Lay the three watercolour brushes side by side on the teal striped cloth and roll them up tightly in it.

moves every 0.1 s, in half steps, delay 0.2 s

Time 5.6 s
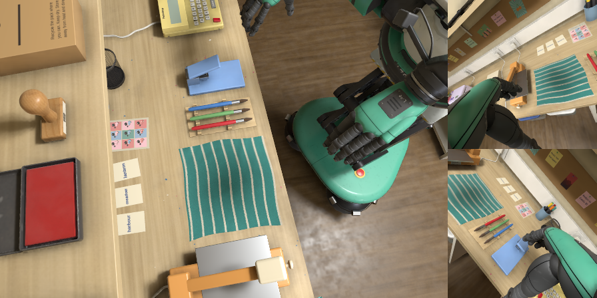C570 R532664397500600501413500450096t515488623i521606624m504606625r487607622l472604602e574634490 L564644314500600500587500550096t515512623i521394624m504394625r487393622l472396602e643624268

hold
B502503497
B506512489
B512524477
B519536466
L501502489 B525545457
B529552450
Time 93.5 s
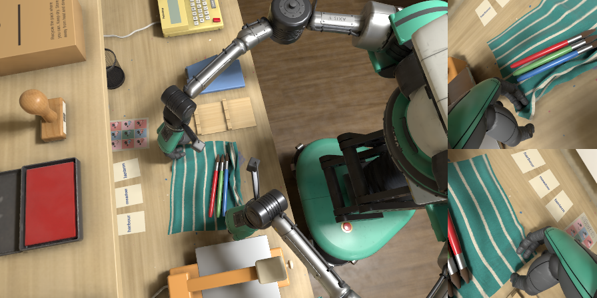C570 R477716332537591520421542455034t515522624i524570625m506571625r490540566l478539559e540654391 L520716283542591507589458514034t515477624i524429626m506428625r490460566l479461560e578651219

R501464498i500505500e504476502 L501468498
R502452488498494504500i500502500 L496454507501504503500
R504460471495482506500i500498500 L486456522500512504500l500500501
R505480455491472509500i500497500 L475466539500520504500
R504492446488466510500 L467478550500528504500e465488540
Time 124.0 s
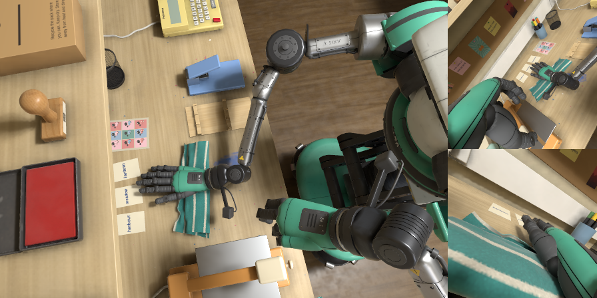C570 R466732300450585485413450508030t556604574i527644597m504653602r482645598l460623585e540671379 L532651272500600500596500472060t515491624i524416625m506416625r490459566l479461559e605637205

R561508500t500500499e501498512
R564508499e501500512
R564510499e502506510
R564510499t498501500e501508507
R564512499e502508505
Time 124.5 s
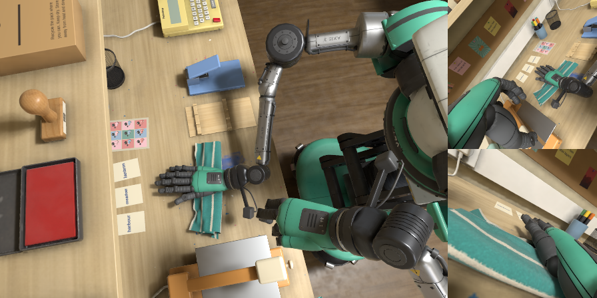C570 R482732300450585484413451508030t557604573i527644597m504653602r482645598l460623585e540670383 L532651272500600500596500472060t515491624i524416625m506416625r490459566l479461559e605637205

R565512500t498501501e501510503
R558512501t501499501e502510501
R536512501t501499501
hold
hold
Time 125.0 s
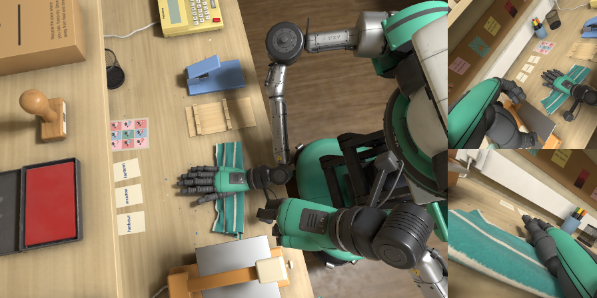C570 R495732300451586484413451508029t556604574i527644597m504653602r482645598l460623585e540671385 L532651272500600500596500472060t515491624i524416625m506416625r490459566l479461559e605638205

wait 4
Rt500500499
hold
R504508502
R504506502
R506504501
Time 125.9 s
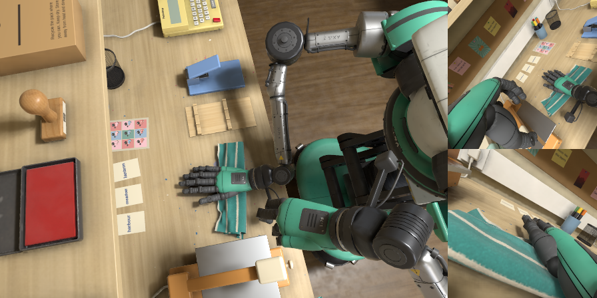C570 R495733300451586484413452508029t555604574i527644597m504653602r482645598l460623585e540671385 L532651272500600500596500472060t515491624i524416625m506416625r490459566l479461559e605637205

R509504500
R518504500t500500501
R524504501
R531504501
R531504501
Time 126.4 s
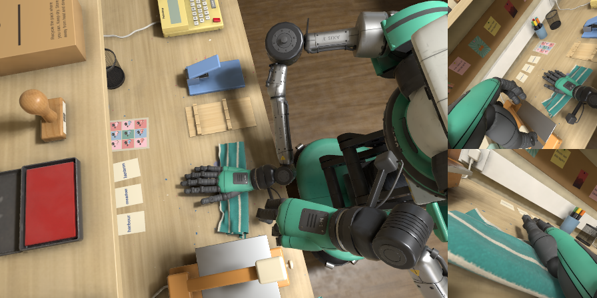C570 R497732300450585484413451508030t556604574i527644597m504653602r482645598l460623585e540671385 L532651272500600500596500472060t515491624i524416625m506416625r490459566l479461559e605637205

R530506500
R524506501
Re500500496
R508506502
hold
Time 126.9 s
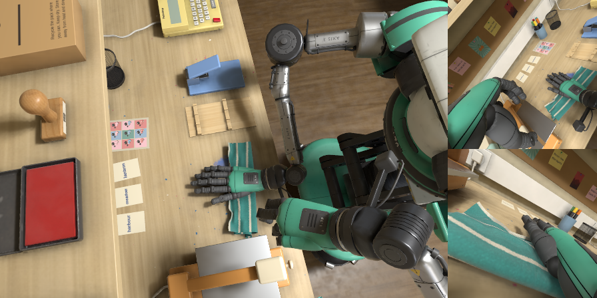C570 R504732300450585484413451508030t555604575i527644597m504653602r482645598l460623585e540673385 L532651272500600500596500472060t515491624i524416625m506416625r490459566l479461559e605637205

hold
hold
Rt500500499
hold
R499492502
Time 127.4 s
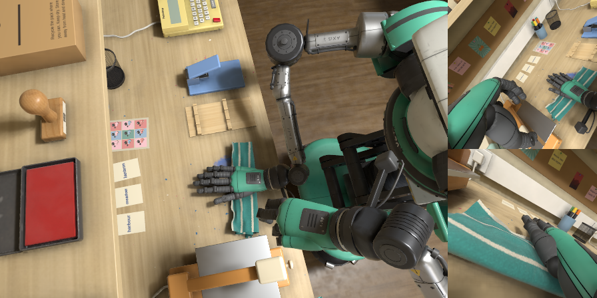C570 R505732300450585484413451508030t555604575i527644597m504653602r482645598l460623585e540672385 L532651272500600500596500472060t515491624i524416625m506416625r490459566l479461559e605637205

R499474502t501500500
R502456501502500496500
R507448504504498488500e497466514
R514450507506498480500e497462519
R518452509508498472500e498462521
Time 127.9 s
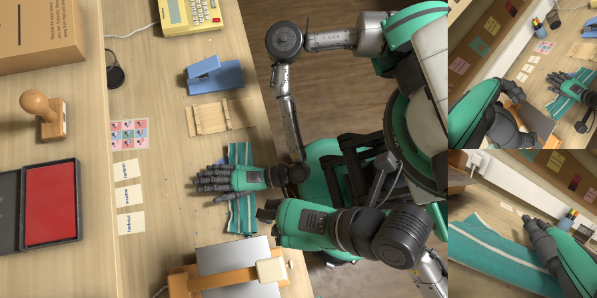C570 R505726300452586485412452507029t556604574i527644597m504653602r482645598l460623585e540668387 L532651272500600500596500472060t515491624i524416625m506416625r490459566l479461559e605637205

R522456509511498467500e499466520
R522454509511496467500
R521454511511496467500
R523454512511498467500
R521456511511498467500
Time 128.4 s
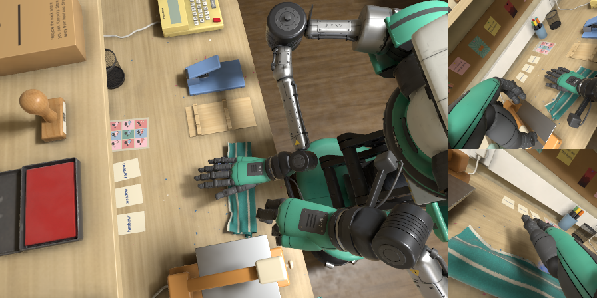C570 R510716303472596491404472503029t556604574i527644597m504653602r482645598l460623585e540661391 L532651272500600500596500472060t515491624i524416625m506416625r490459566l479461559e605637205

R522456509511496467500
R516468508509496475500
R507484504
R502498501
hold
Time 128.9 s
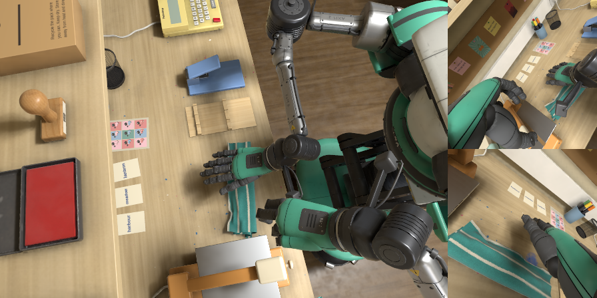C570 R516706306499600500400499499029t556604574i527644597m504653602r482645598l460623585e540656393 L532651272500600500596500472060t515491624i524416625m506416625r490459566l479461559e605637205

hold
Rt505496502i500497503m500499501
Rt520476515i498488512m500491508r501497503l500499501
Rt519446534i496480518m500476518r502487512l503496505
Rt493419546i495472521m499470518r504473520l506492509
Rt448408537i496473516m499467513r504469519l510486514
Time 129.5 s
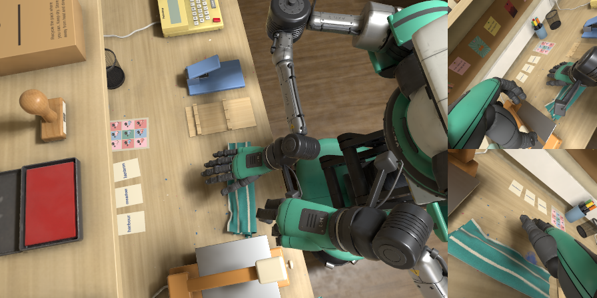C570 R516706306500600500400500498032t563599577i526640601m504651604r483644598l460623585e540656393 L532651272500600500596500472060t515491624i524416625m506416625r490459566l479461559e605637205

Rt442433519m500475507l509486512
Rt462463502r501487505l506489508
Rt487485497
Rt493494498
Rm500499500l501499501
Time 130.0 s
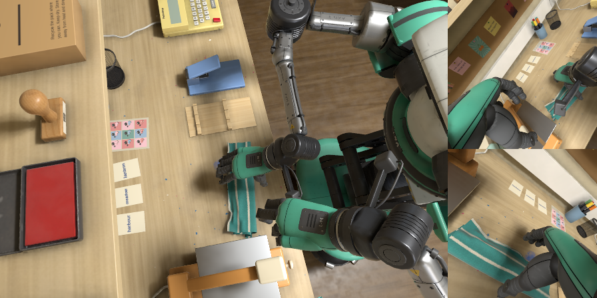C570 R516706306500600500400500498096t521492624i521607624m504608625r487609621l471605602e540656393 L532651272500600500596500472060t515491624i524416625m506416625r490459566l479461559e605637205

Rl501499501
R500504500t498502500i500496501r500497500
R499514497t499506502i500494502m500498500l500499501e499500497
R498522495t500504501m500495500r500496500l500498501e498504495
R498526495t500503501m500494500r500496500l500497501e499508493
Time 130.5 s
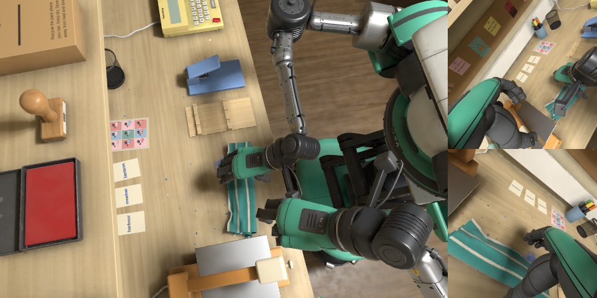C570 R516706306500600500400500499096t515489623i521604624m504606625r487606621l472603603e540656392 L532651272500600500596500472060t515491624i524416625m506416625r490459566l479461559e605637205

R498528495t500506501i500497500m500500501r500494500l500497502e498512495
R497528496t500502500i500499500m500498500r500498500e499512493
R499532497m500499500r500496500l499500500
R499532497t500503501i500499501m500496500r500498500
R500530500t500501500i500497500
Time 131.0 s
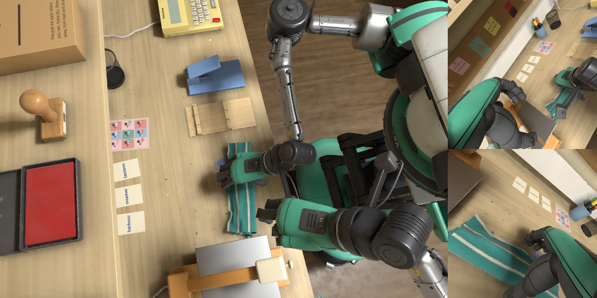C570 R516713305500600500400500499090t515496625i521599626m504602625r487600621l472598605e540659391 L532651272500600500596500472060t515491624i524416625m506416625r490459566l479461559e605637205

Rt500502500i500499500m500499500
Rt500505500i500498500m500499500
Rt500499499i500501499l500502499
Rt500503500i500495500m500493500r500495500l500498501
R500500500i500492500m500495500r500494500l501494503
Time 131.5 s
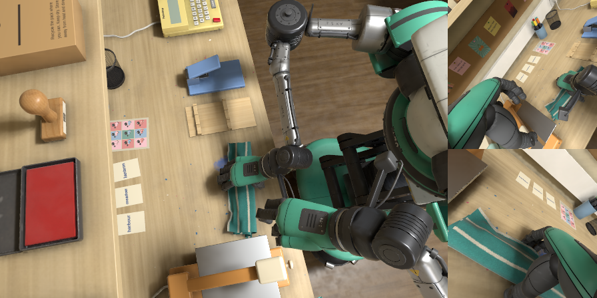C570 R516718304500600500400500498083t515500625i521597626m504599625r487598621l472598605e540661391 L532651272500600500596500472060t515491624i524416625m506416625r490459566l479461559e605637205

Rt500504500i500496500m500495500
Rt500503500i500497500m500495500r500496500l500498501
Rt500503500i500498500l500498501
Rt500501500i501500500m499500500r500496500l500497501
Rt500506500i500497500m499500500r500496500l500496501
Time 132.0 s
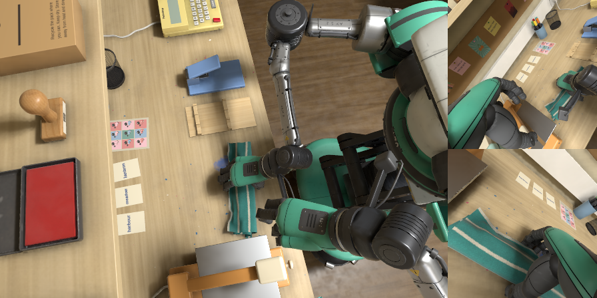C570 R516718304500600500400500498074t515502625i521591626m504591625r487591621l472593608e540661391 L532651272500600500596500472060t515491624i524416625m506416625r490459566l479461559e605637205

Rt500499500i500502500r500499500l500499500
Rt500502500i500499500m500497500r500497500l500498500
Rt500499500m501499500r500502500l500501500
Rt500503500i500499500r500498500l500499500
Rt500507500i500498500m500499500l500499500
Rt500502500i500498500m500495500r500495500l500495500
Rt500503500i500497500
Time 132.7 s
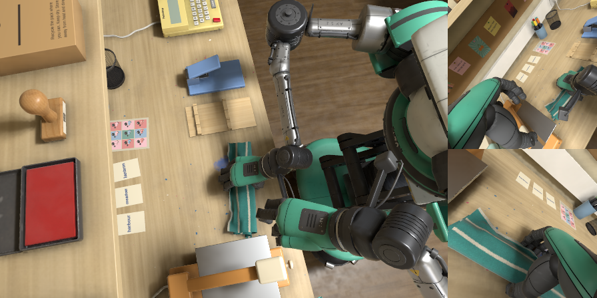C570 R516718304500600500400500498069t515505625i521589626m504589625r487588621l472589609e540661391 L532651272500600500596500472060t515491624i524416625m506416625r490459566l479461559e605637205

Rt499502500i500497500m500495500
Ri500497500m500496500
Ri500497500
Ri500497500
Ri500500499r500496500l500497500
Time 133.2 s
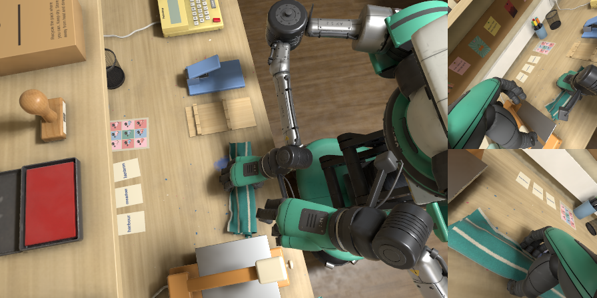C570 R516718304500600500400500498058t515511625i521585626m504583626r487583621l472584609e540661391 L532651272500600500596500472060t515491624i524416625m506416625r490459566l479461559e605637205

Rt501506499i500498499m500498499l500496500
Rt501507499i500498500m500497499r500495500l500496500
Rt501507499i500497500m500497499l500497500
Rt500505499i500496500m500496500r500496500l500496500
Rt500504500i500496500m500496500r500496500
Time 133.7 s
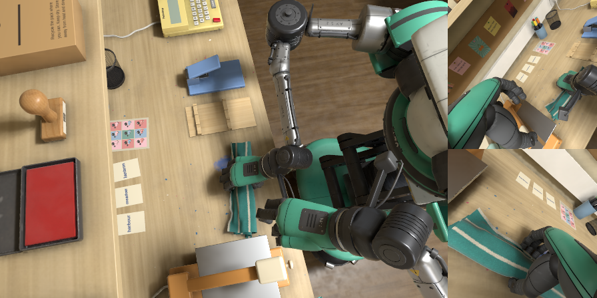C570 R516718304500600500400500498050t515516624i521582625m504580625r487578621l472580609e540661391 L532651272500600500596500472060t515491624i524416625m506416625r490459566l479461559e605637205

Rt500504500i500496500m500496500r500496500l500497500
Rt500504500i500496500m500497500r500496500l500497500
Rt500504500i500496500m500497500l500497500
Rt500504500m500497500r500497500l500497500
Rt500505500i500497500m500496500r500496500l500497500
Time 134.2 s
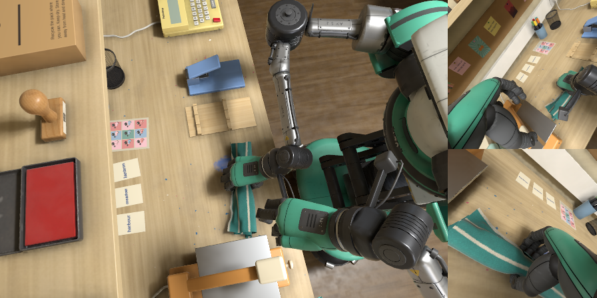C570 R516718304500600500400500498040t516521624i521577625m504575625r487574622l472575609e540661391 L532651272500600500596500472060t515491624i524416625m506416625r490459566l479461559e605637205

Rt500504499
Rt499503499r500496500l500498500
Rl500498500
Rt499502500i500499500
hold
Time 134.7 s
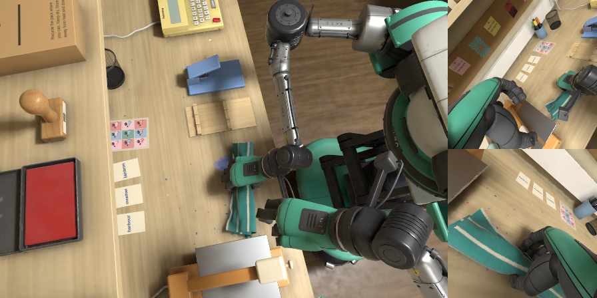C570 R516718304500600500400500498039t516520624i521575625m504573625r487571622l472572609e540661391 L532651272500600500596500472060t515491624i524416625m506416625r490459566l479461559e605637205

Ri501500500
Rt499502500i500501500
R491500500m500499500
R470500502500498500500
R449498503500496500500
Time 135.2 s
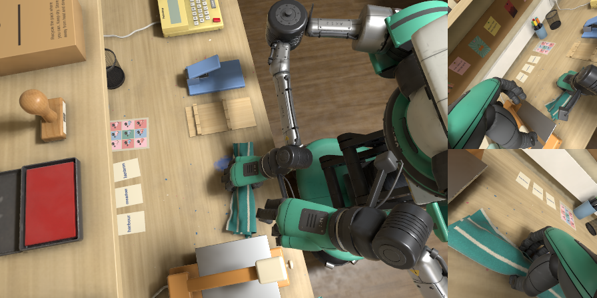C570 R516718304500600500400500498039t516519624i521575625m504572625r487570622l472570609e540661391 L532651272500600500596500472060t515491624i524416625m506416625r490459566l479461559e605637205

R442498503500496500500e501494503
R443498502498496499500e500494500
R443498502499496502500t500502500e500496500
R443500502499494502500e499502497
R441498501500494500500e498500495
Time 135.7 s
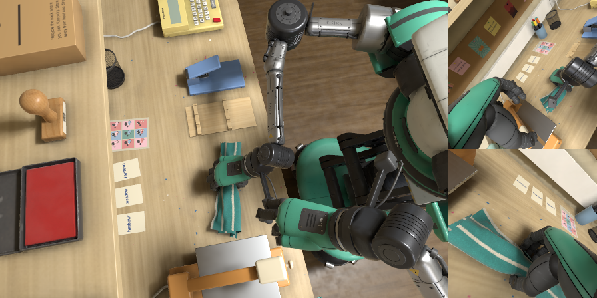C570 R504718305500600500400500496040t515519625i521575625m504572625r487569622l472570609e540660391 L532651272500600500596500472060t515491624i524416625m506416625r490459566l479461559e605637205

R443498502500496500500e499500493
R443498502499496502500r500499500e498502490
R454498501499496502500t500501500r500500499l500501500e499502493
R474500502t500497500i500503500m500505500r500506500l500505501e500502496
Rt499492500i500507500m500510500r500512500l501511501
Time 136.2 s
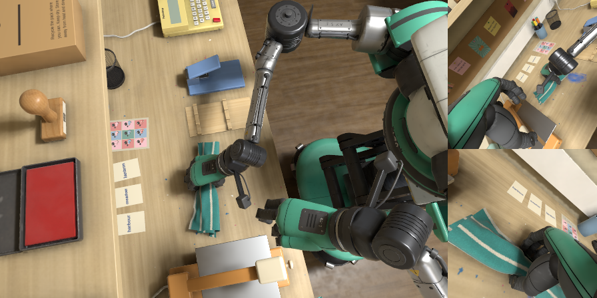C570 R489718305500600500400500491040t515519625i521575625m504572625r487569622l472570609e539660389 L532651272500600500596500472060t515491624i524416625m506416625r490459566l479461559e605637205

Rt499491500i500508500m500512500r500513500l501513500
Rr500510500
Ri500503500l500506499
hold
hold
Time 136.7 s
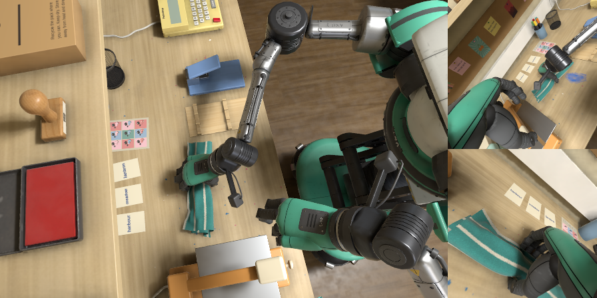C570 R486718305500600500400500490057t515511625i521583625m504583625r487582622l473584610e539661389 L532651272500600500596500472060t515491624i524416625m506416625r490459566l479461559e605637205

Rt501496500i500504500m500504500r500505500l501502500
Rt501494500i500506500m500506500r500507500l501503500
hold
Rl500503499
R500498500t500497500i500503500m500502500r500502500l499504499
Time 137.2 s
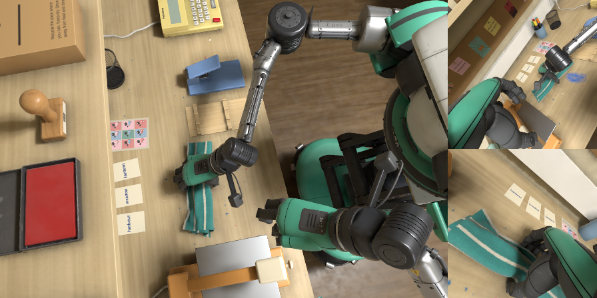C570 R486718305500600500400500490068t515506625i521588625m504589625r487590622l473589609e539661389 L532651272500600500596500472060t515491624i524416625m506416625r490459566l479461559e605637205

R501494498i500502500m500502500
R501480498
R499456497
R499446497497500505500
R500458496492502519500
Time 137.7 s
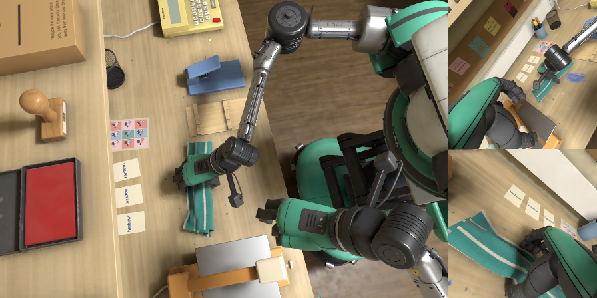C570 R486715305500600500400500490075t515502625i521592625m504592625r487592622l472593608e539660388 L532651272500600500596500472060t515491624i524416625m506416625r490459566l479461559e605637205

R501476494487502529500
R500486491486502535500e502500522
R500488491486504535500e502502517
R498490490485504537500e502508513
R498490490485504537500
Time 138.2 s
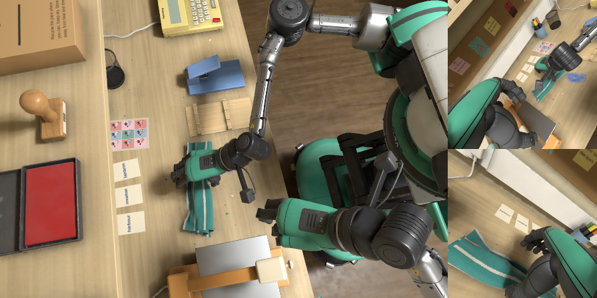C570 R485707303479597491403478493075t515502625i521592625m504592625r487592622l472593608e540658392 L532651272500600500596500472060t515491624i524416625m506416625r490459566l479461559e605637205

R498492490485504537500
R500492491487502529500
R501496494492500516500
R498498499
hold
